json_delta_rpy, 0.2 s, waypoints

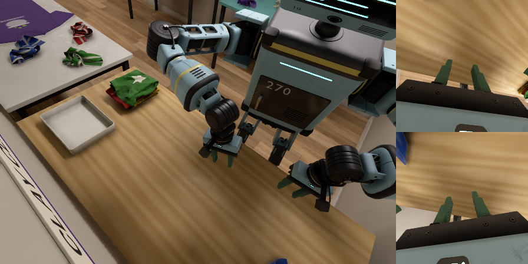R 439 -121 231, 0 21 -98, 1 -98 -21, 44. L 429 105 233, 0 -22 -98, 1 -98 22, 44. Base. Camera 835 -78 844, -59 -22 -78, -46 88 10

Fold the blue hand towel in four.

{"right": {"position": {"x": 0.2, "y": -0.3, "z": -0.1}}, "left": {"position": {"x": 0.0, "y": 0.0, "z": -0.5}}, "base": {"forward": 10.6, "left": 43.9, "turn_left": 1.2}}
